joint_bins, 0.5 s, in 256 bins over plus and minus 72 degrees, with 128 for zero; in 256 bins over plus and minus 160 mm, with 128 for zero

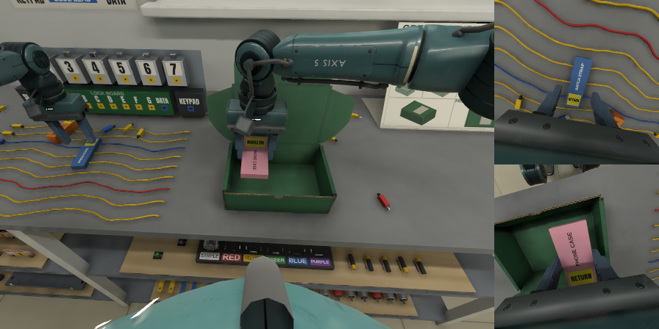R joints 102 10 -102 81 -77 81 -112, 481 9 102, 1 1 -100, -1 100 1, 56. L joints 95 50 -107 50 101 -82 6, 559 485 56, 0 0 -100, -13 99 0, 55. Torso joints 255. Base. Head 3 46. Camera 110 5 444, 70 4 -71, 6 -100 0

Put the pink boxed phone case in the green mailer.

117 126 122 125 120 119 128 111 128 128 128 128 128 128 128 128 128 128 128 128 128 128
